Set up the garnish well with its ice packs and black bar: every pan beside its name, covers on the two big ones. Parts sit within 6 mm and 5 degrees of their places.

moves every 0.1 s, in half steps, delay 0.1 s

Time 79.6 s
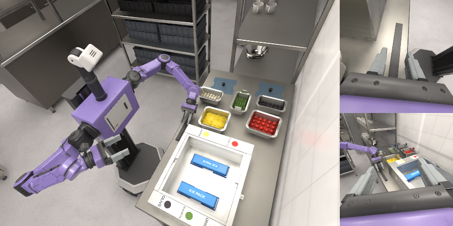C550 R423672356584516552555481418094e301699328 L485760438462559428411500546042e457708543

L500522500
hold
hold
L500502500
hold
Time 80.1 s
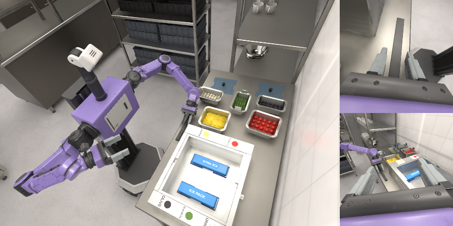C550 R423672356584516552555482418094e301699328 L485763438462559428411500546042e458709543

hold
L500500500500500500460
L500500500500500500460
L500500500500500500469
hold
L500484500
L500456500
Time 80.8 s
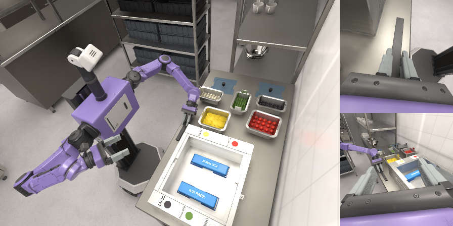C550 R423672356584516552555482418094e301699328 L485763438462559428411500546022e458709543

L500418498
L500390496500498500500
L502370488500496500500
L506364478500490500500
L511368460498484500500
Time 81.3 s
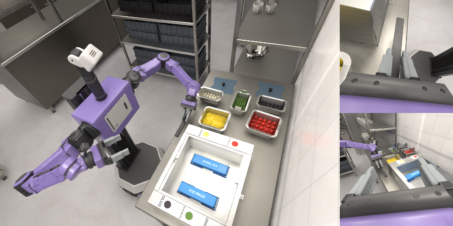C550 R423672356584516552555482418094e302699328 L485745437464559428411500545022e457704544

L517380442498474500500
L523406422498466500500e529506469
L528438405500458500500
L532466395500454500500
L534484389498452500500
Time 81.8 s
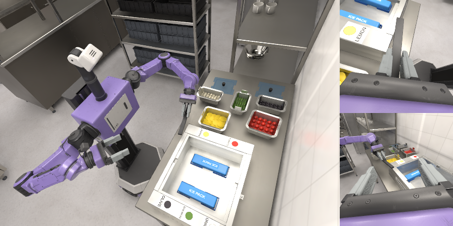C550 R423672356584516552555481418094e301699329 L489725423479559422403499525022e463704538

L534492389498452500500
L534496389498450500500
L534498391500450498500
L534498391500450498500
L534500393500450498500
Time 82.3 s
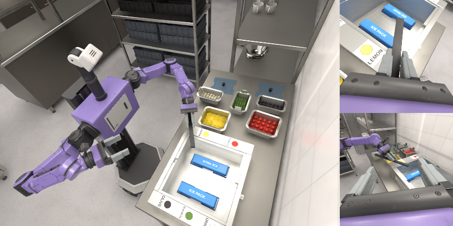C550 R423672356584516552554481418094e301699329 L497723400507559420400499491022e473706522

L534500393498450498500e540502389
L534498393498450498500e534504383
L534498395498450498500
L534500395500450498500
L532500395500450500500
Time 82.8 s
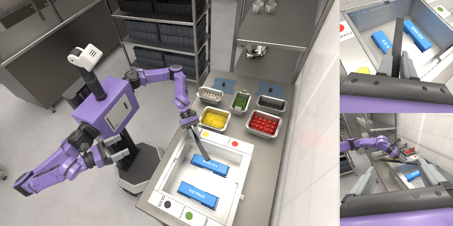C550 R423672356584516552554482418094e301699329 L504723379534559427409499457022e480706499

L532500397500452500500
L532500397500452500500
L532502399500452498500
L530502401500450498500
L526504408500454498500
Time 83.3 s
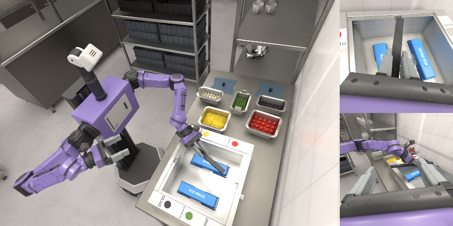C550 R423672356584516552554482418094e301699329 L511723357556559442429499430022e478701469

L525506416502458498500
L521514428502464498500
L517524444502470500500
L511528462500478500500
L506520480
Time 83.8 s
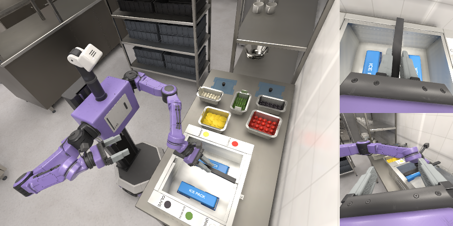C550 R423672356584516552555482418094e301699329 L515725341570559460451499413022e465699445

hold
L502504500
hold
hold
L500512500502500498500
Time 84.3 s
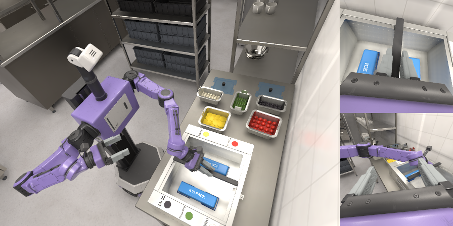C550 R423672356584516552555482418094e301699329 L516727340572559462454499411022e464699443

L500524502
L500532502
L500534502
L500530502
L500526500
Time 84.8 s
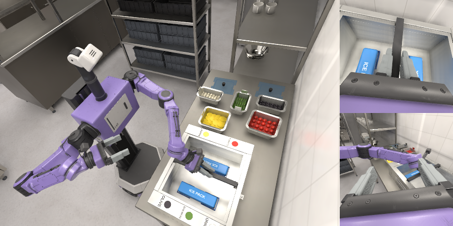C550 R423672356584516552555482418094e301699329 L516733340572558463454500411022e463702443

L500520500
L498518500
hold
hold
L500502502
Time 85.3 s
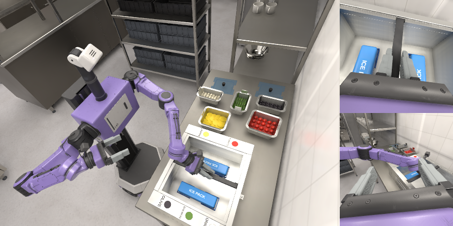C550 R423672356584516552555482418094e301699329 L516736340572558463454500411022e463703443

hold
hold
L500502500502500500519
hold
L500502500
hold
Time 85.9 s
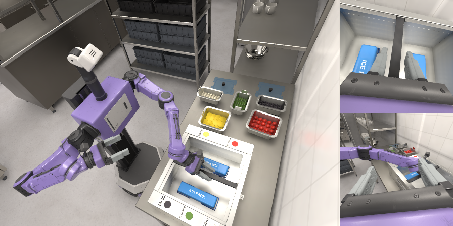C550 R423672356584516552555482418094e301699329 L516737340572559463454501411041e463703443

L500494502
L502470504
L504442514500496500500
L515430544500486500500e522470528
L523434580500476500500e539466549
L534454613498466500500e549470567
